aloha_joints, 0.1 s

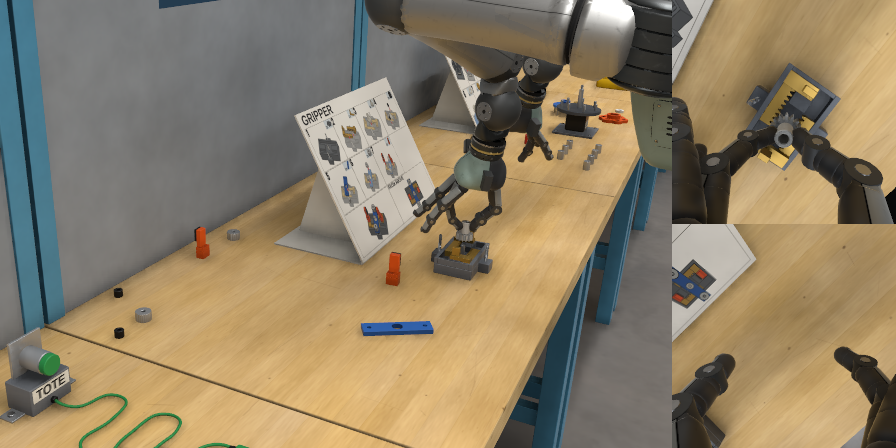R joints 108 41 -122 125 -73 -22 -72, 502 -249 144, 35 -17 -92, -44 -90 0, 89, tips 0 -54 146, 23 103 129, 0 53 147, -23 102 129. L joints 96 12 -114 115 -64 -17 -126, 435 -3 87, 20 -8 -98, -72 -69 -9, 8, tips 0 14 144, 23 -87 141, 0 -12 146, -23 -79 145. Torso joints 826. Base. Camera -223 1203 619, 58 -72 -37, -77 -64 4
[1.679, 0.203, -1.991, 2.006, -1.120, -0.289, -2.203, 0.06, 0.000, 0.014, 0.144, 0.023, -0.087, 0.141, 0.000, -0.012, 0.146, -0.023, -0.079, 0.145, 1.891, 0.714, -2.136, 2.176, -1.268, -0.381, -1.265, 0.71, 0.000, -0.054, 0.146, 0.023, 0.103, 0.129, 0.000, 0.053, 0.147, -0.023, 0.102, 0.129, 0.826, 0.000, 0.000, 0.000]

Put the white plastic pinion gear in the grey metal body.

[1.666, 0.206, -2.000, 2.002, -1.108, -0.306, -2.210, 0.00, 0.000, -0.007, 0.133, 0.023, -0.089, 0.140, 0.000, 0.021, 0.126, -0.023, -0.079, 0.145, 1.889, 0.714, -2.137, 2.176, -1.267, -0.383, -1.266, 0.71, 0.000, -0.054, 0.145, 0.023, 0.102, 0.129, 0.000, 0.053, 0.147, -0.023, 0.103, 0.129, 0.827, 0.000, 0.000, 0.000]
